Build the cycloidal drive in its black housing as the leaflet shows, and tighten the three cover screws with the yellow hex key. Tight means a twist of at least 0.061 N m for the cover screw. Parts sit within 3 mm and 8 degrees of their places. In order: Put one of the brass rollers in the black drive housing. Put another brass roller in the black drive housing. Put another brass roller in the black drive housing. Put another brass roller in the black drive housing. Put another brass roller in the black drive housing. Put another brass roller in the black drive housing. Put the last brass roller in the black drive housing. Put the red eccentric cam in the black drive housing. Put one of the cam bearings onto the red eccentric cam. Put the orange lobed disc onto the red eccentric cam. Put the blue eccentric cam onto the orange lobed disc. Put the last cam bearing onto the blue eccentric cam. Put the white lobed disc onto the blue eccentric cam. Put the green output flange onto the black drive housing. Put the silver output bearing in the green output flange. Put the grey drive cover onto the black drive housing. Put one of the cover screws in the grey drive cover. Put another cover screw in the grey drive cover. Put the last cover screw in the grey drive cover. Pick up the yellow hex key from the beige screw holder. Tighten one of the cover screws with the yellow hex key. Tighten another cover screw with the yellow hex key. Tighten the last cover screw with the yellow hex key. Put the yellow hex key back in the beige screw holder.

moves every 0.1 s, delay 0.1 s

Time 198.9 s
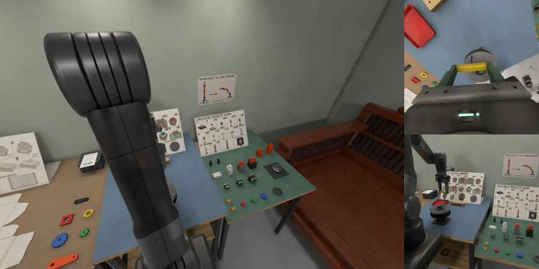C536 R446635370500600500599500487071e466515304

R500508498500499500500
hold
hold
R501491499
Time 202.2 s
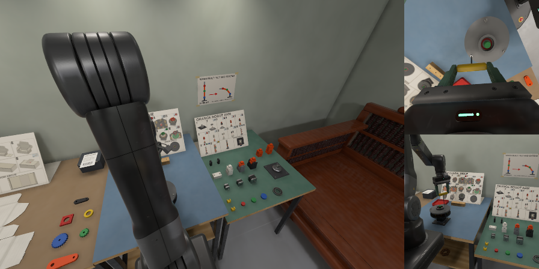C536 R446638369500600501471501404071e465515304

R500499499499520501500
R500499499499532501500
R500499499499543500500
R500499499500537500500
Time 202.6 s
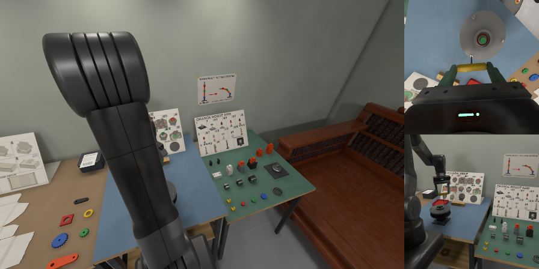C536 R446638369500600500439500421071e465515304

R500499499500525500500
R500499499500518501500
R500499499499517501500
R500499499499517500500
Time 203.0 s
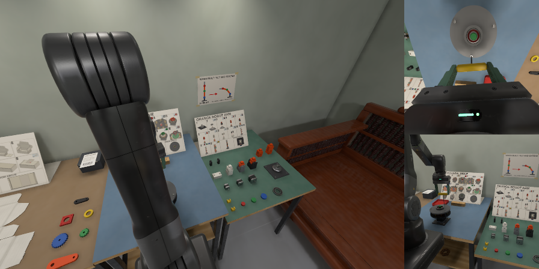C536 R446638369500600501411500454071e465515304

R500499499500520500500
R500499499500532501500
R500499500500543501500
R500499500499537501500
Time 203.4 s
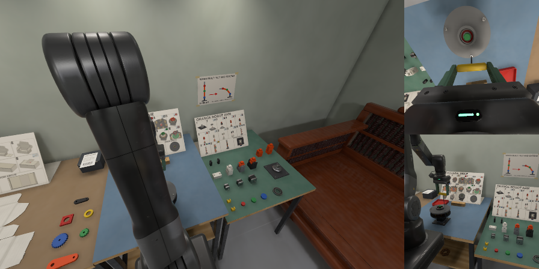C536 R446638369500600501401500487071e465515304

R500499500500525500500
R500499499500519500500
R500499499500517501500
R500499499500517501500
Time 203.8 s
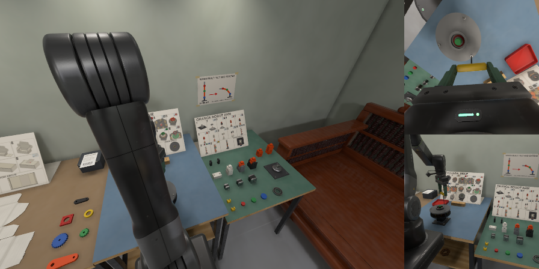C536 R446638369500600500405500531071e465515304

R500499499500520501500
R500499499500532500500
R500499500500545501500
R501499500500551501500
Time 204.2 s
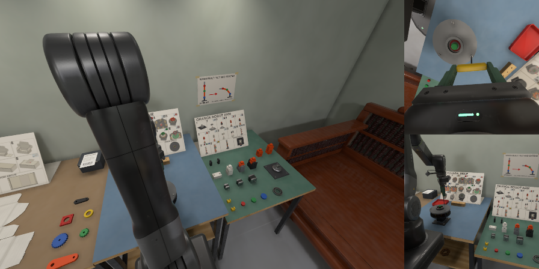C536 R446638369500600501422500562071e465515304

R501499500500553501500
R500499499500553500500
R500499499500553500500
R501499499500553500500
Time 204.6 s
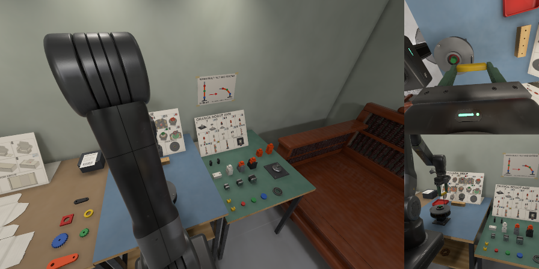C536 R446638369500600500488500599071e465515305

R501499499500549501500
R501499499500530501500
R500499499500511500500
hold
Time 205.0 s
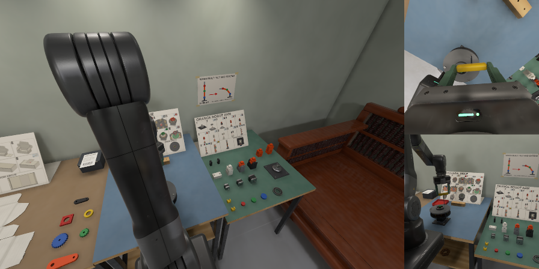C536 R447638369499600500551500586071e465515304

hold
R500497499500477500500
R500494500500454500500
R500495500500446500500
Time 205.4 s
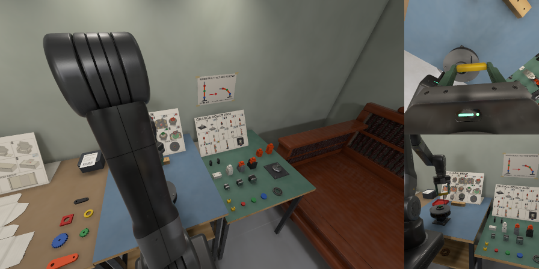C536 R446637369500600500541500591071e465515304

R500498499500446500500
R500500499500446500500
R500500499500445500500
R500500500500445500500
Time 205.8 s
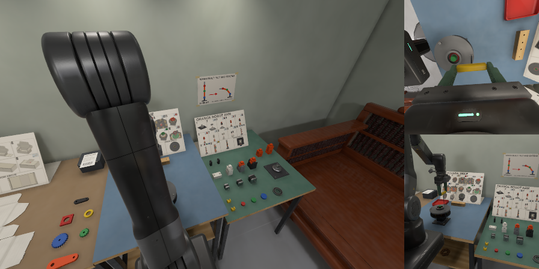C536 R446636369500600500462499593071e466515303

R500499500500446500500
R500499499500446500500
R500500499500445500500
R500500499500445500500
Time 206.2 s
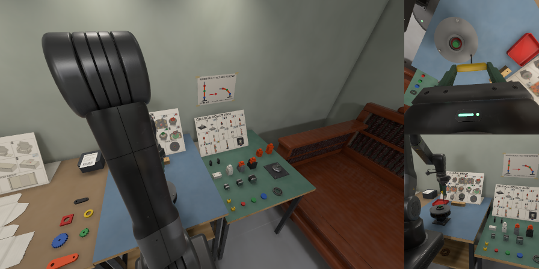C536 R446636369499600500406499535071e466515303

R501499499501445500500
R501499499501445500500
R501500499500446499500
R500500500500446499500
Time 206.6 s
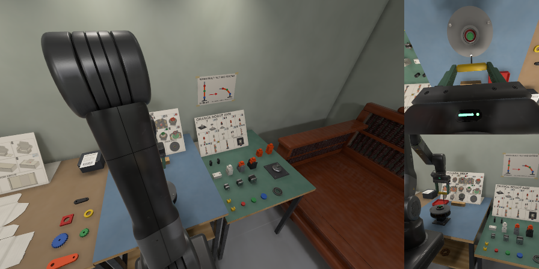C536 R446636369499600500411499455071e466515303

R500499500500445500500
R501499499500445500500
R501500499501445500500
R501500499501445500500
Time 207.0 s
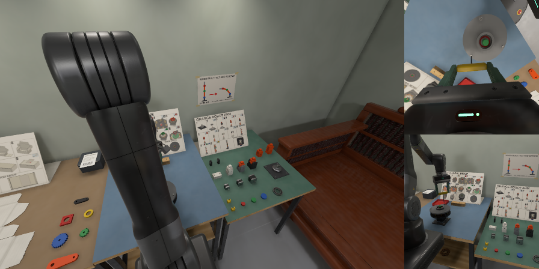C536 R446636369500600500472500404071e466515303

R501499499500446500500
R501499499500446500500
R500500500500445500500
R500500500501445500500
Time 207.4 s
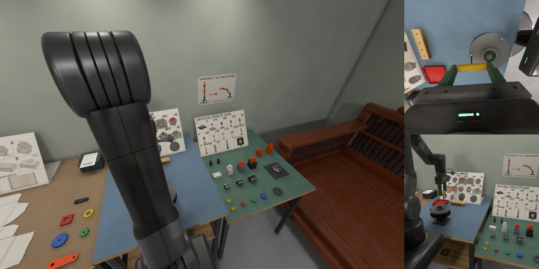C536 R447636369500600500551500414071e466515303

R501500500501445500500
R501499500500445500500
R501499500500449500500
R500500500500468500500
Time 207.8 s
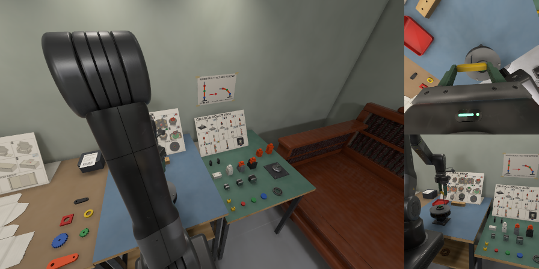C536 R447636369499600500598501479071e466515303

hold
R500499499
hold
R501498499
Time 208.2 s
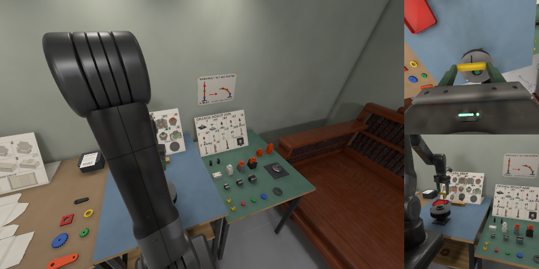C536 R447636369499600500600501507071e466515303

R501491499500499500500
R500485499
R500488498
R500495499
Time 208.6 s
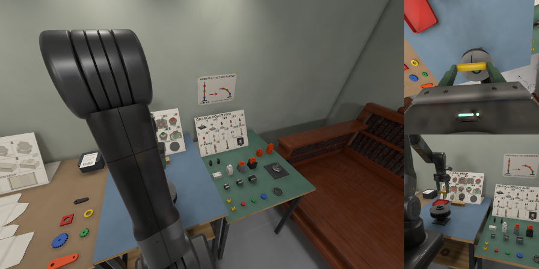C536 R447633369499600500600501508071e467514301

hold
hold
hold
hold
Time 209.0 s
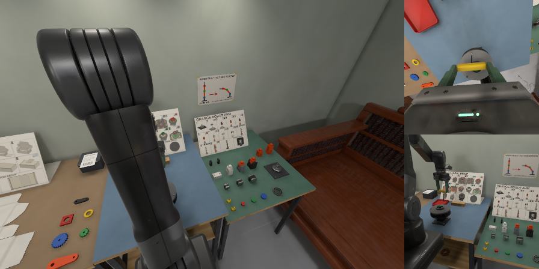C536 R447632369499600500600501508071e468514300

R500504500
R500509500
R500510500
R500507500
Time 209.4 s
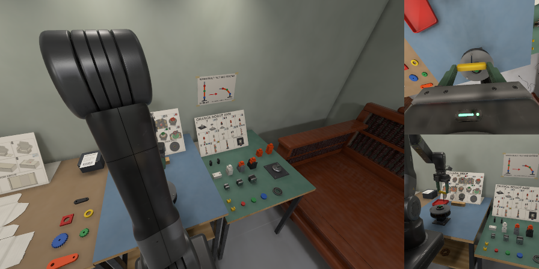C536 R447634369500600500600500508071e467514302

R501506500
R501506500500502500500
R500503499500508500500
R500501499501514499500
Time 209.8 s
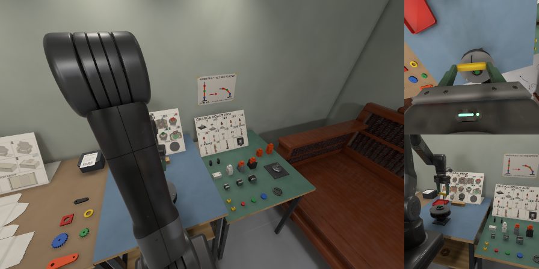C536 R447637369499600500600501505071e466515304

R500500499501517500500
R501500500500518500500
R500500500500493500500
hold
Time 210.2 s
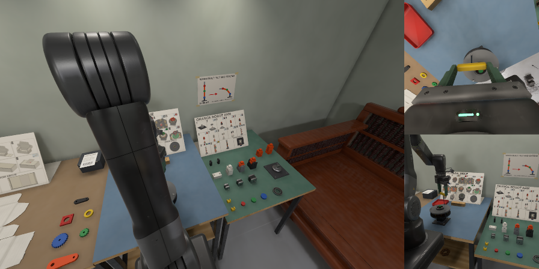C536 R446637369500600500599500484071e466515304

hold
hold
hold
R500500499500513500500
R501501499500525500500
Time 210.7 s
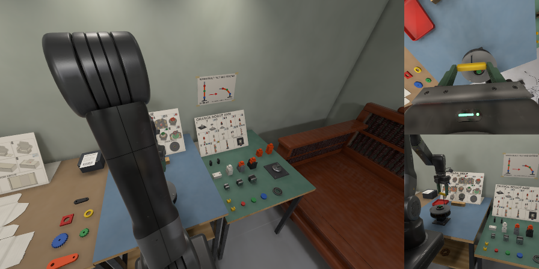C536 R446637369500600501600500496071e465515304

R501501499500530500500
R501501499500528500500
R500501499500518500500
hold
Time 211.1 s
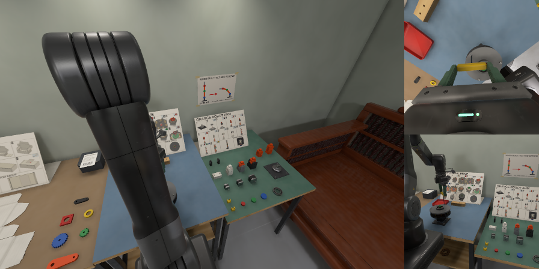C536 R446637369500600501591501458071e466515304

hold
hold
R500501500499522500500
R500501500499544500500
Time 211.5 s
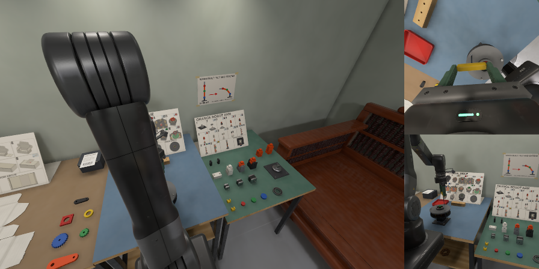C536 R446637369500600501588500452071e465515304

R500501499500552501500
R500501499501553501500
R500501499500553500500
R500501500499553500500
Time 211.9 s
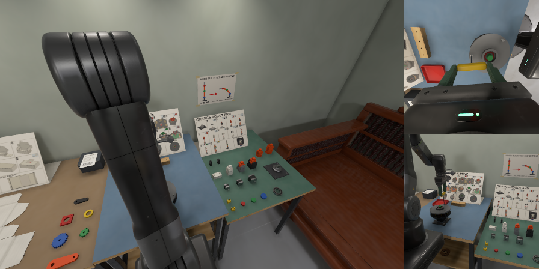C536 R446637369500600501535501406071e465515304

R500501500499553501500
R500500499500553501500
R500500499500553500500
R500500499500553500500
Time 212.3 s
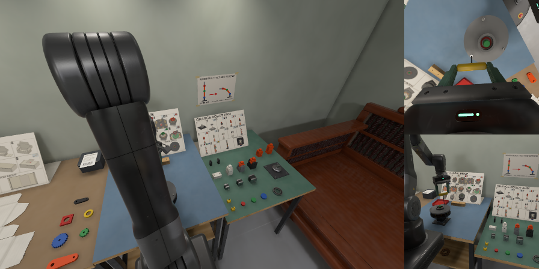C536 R446637369500600501458501409071e465515304

R500500500500553501500
R500500500500553501500
R500500500500553501500
R500500500500553501500
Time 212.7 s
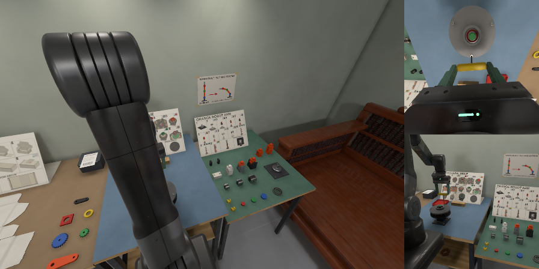C536 R446637369500600501406500466071e465515304

R500500499500553501500
R500500499500553501500
R500500499500553501500
R500500500500553501500
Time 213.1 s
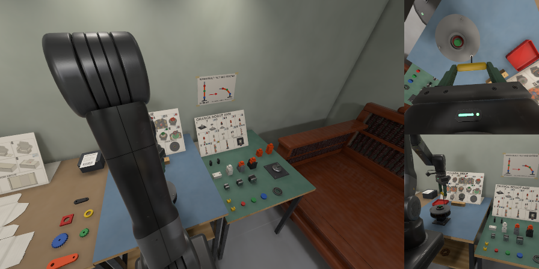C536 R446637369500600501410500544071e465515304

R500500500500553501500
R500500500500552500500
R500500499500552500500
R500500499501553501500
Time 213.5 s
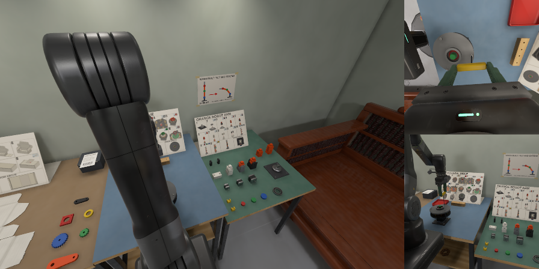C536 R446637369500600500468500595071e465515304

R501500499501553501500
R500500500500549501500
R500500500500531500500
R500500500500511500500
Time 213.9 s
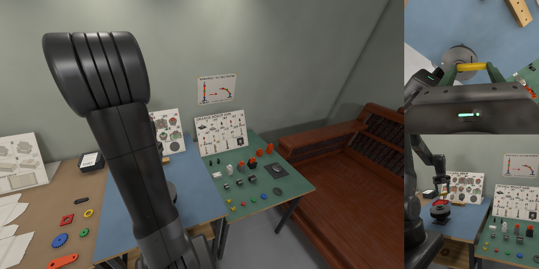C536 R446637369500600501543500590071e465515304

hold
hold
hold
R500497499500477500500
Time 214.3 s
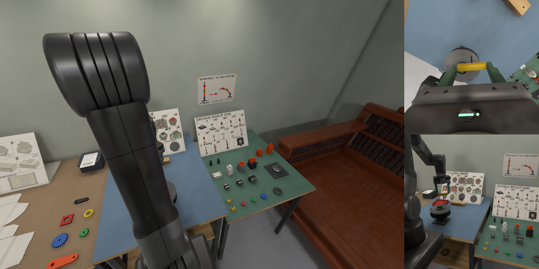C536 R446637369500600500552500586071e465515304

R500495499500455500500
R500496499500446500500
R500498500500446500500
R500499500500446500500
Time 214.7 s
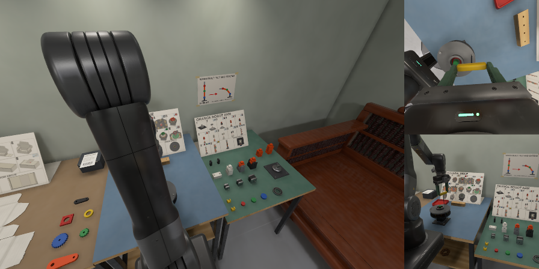C536 R446636369500600500490500600071e466515303

R501500500500446500500
R501500500500445500500
R500500499500445500500
R500499499500446500500
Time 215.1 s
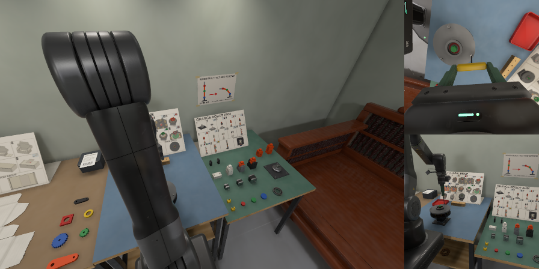C536 R446636369500600500421500561071e466515303

R500499499500446499500
R500500500500445499500
R500500500500445500500
R501499500500445500500
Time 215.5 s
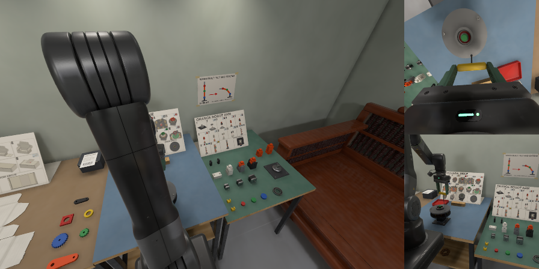C536 R446636369500600500401500484071e466515303

R501499499500445500500
R500500499500446500500
R500500499500446500500
R500500499501445500500
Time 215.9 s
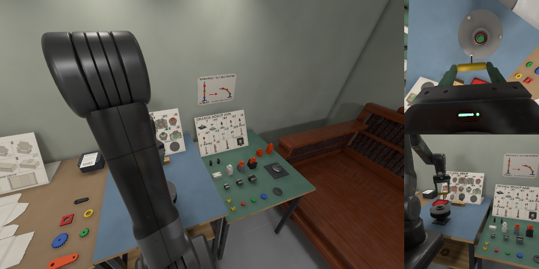C536 R446636369500600500444500417071e466515303

R501499499501445500500
R501499500500445500500
R501500500500446499500
R500500500500446499500
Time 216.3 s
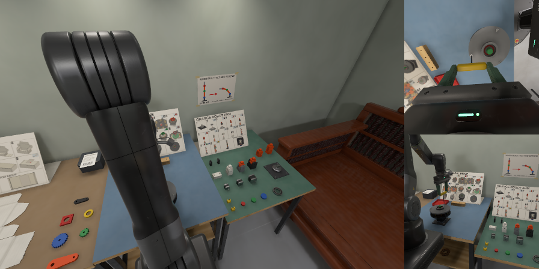C536 R446636369500600500523500403071e466515303

R500499499500445500500
R501499499500445500500
R501500500500445500500
R500500500500445500500
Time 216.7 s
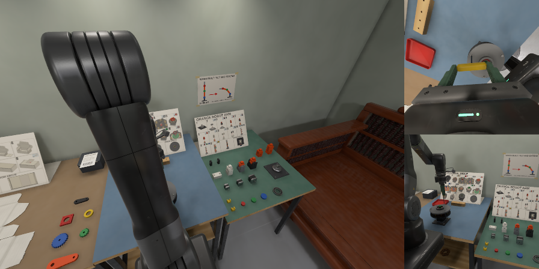C536 R446636369500600500587500451071e466515303

R500499500500449500500
R501499499500469500500
R501500499500489500500
hold
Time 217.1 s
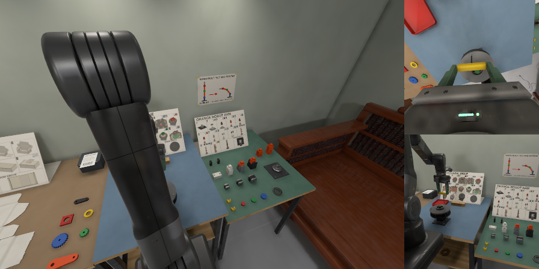C536 R447636369500600500600500507071e466515303

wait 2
R499500499
R499503499
R500505500500503500500
R501503500500522500500
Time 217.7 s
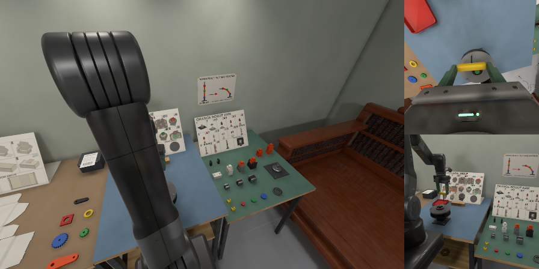C536 R446637369500600500600500507071e465515304

R500501499500543501500
R500501499501553501500
R500501499500555500500
R500501499500556500500
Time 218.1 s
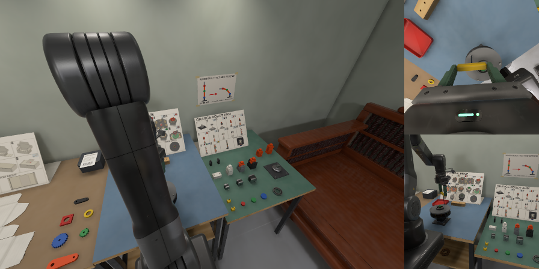C536 R446637369500600501590500457071e465515304

R500501499500556501500
R500501499500555501500
R500500500500555501500
R500500500499555501500
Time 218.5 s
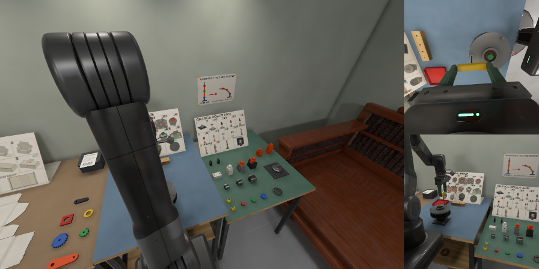C536 R446637369500600501529501404071e465515304

R500500500500555501500
R500500499500555500500
R500500499500555500500
R500500499500555501500
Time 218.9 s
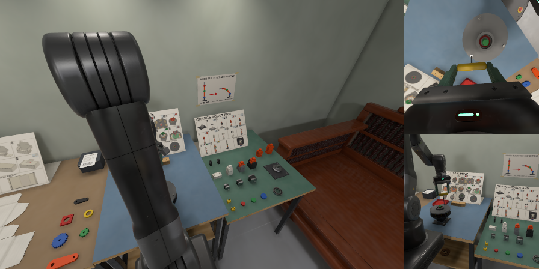C536 R446637369500600501450501414071e465515304

R500500500500555501500
R500500500500555501500
R500500500500555501500
R500500500500555501500
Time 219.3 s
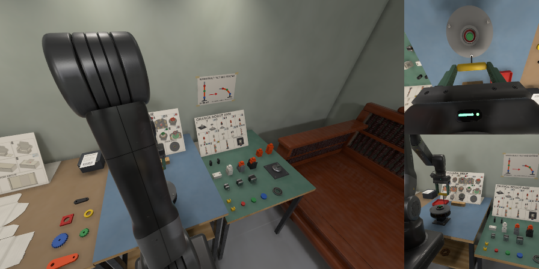C536 R446637369500600501402500478071e465515304

R500500500500554501500
R500500500500554501500
R500500499500555500500
R500500499500555500500
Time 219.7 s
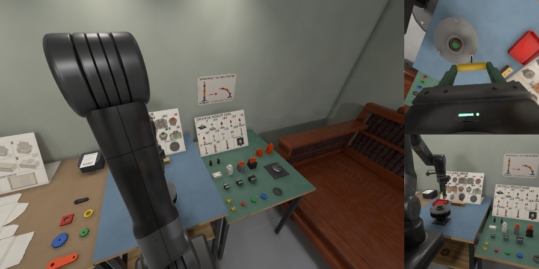C536 R446637369500600500417500556071e465515304

R500500499500555501500
R501500499500555501500
R501500499500555501500
R500500499500554500500
